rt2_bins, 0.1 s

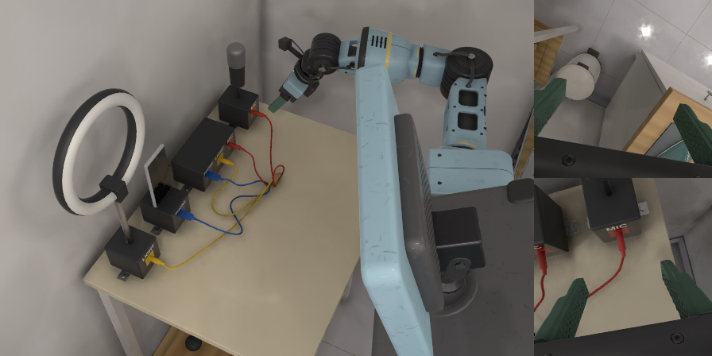R 447 -649 947, 49 -15 -86, -29 -96 0, 74. L 289 321 1153, 0 0 -100, 0 100 0, 110. Base. Camera 286 466 2024, 11 -62 -78, -98 -17 0

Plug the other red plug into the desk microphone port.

0 121 130 138 130 134 128 69 128 128 128 128 128 128 0 128 128 128
